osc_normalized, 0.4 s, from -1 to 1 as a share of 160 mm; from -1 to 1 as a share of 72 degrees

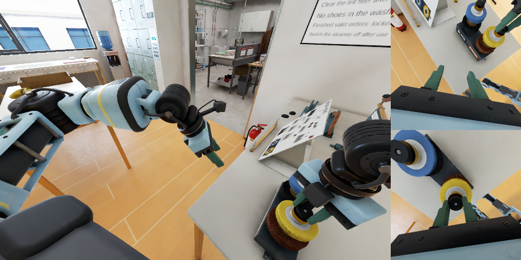R 425 -155 983, 1 0 -100, -78 -63 -1, 29. L 474 84 1025, 23 -52 -83, -91 -42 1, 54. Base. Camera 193 35 1327, 73 32 -60, 40 -92 0

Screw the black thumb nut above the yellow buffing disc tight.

[0.000, 0.000, 0.000, -0.004, 0.000, -0.002, 0.18, 0.000, 0.000, 0.000, 0.000, 0.000, 0.000, 0.01, 0.000, 0.000, 0.000]
